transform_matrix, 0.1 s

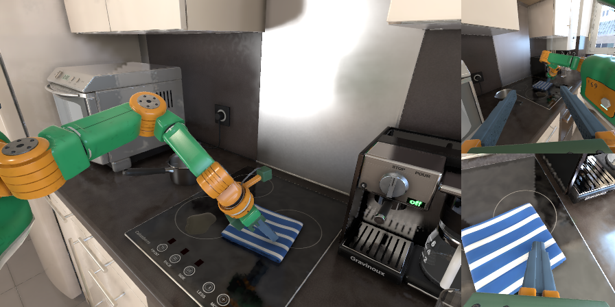R 184 -579 31, 20 -57 -80, -94 -33 -1, 0. L 346 108 305, -11 -99 -7, -99 10 6, 80. Camera -279 -457 457, 91 -5 -41, -6 -100 0
right matrix: 0.258 -0.945 0.203 0.184 -0.756 -0.328 -0.566 -0.579 0.601 -0.008 -0.799 0.031; gripper: 0.000
left matrix: 0.054 -0.993 -0.107 0.346 -0.074 0.103 -0.992 0.108 0.996 0.061 -0.068 0.305; gripper: 0.080

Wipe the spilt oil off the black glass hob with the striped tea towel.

right matrix: 0.209 -0.965 0.157 0.162 -0.789 -0.261 -0.556 -0.558 0.578 -0.007 -0.816 0.029
left matrix: 0.052 -0.993 -0.107 0.345 -0.074 0.103 -0.992 0.108 0.996 0.060 -0.068 0.305
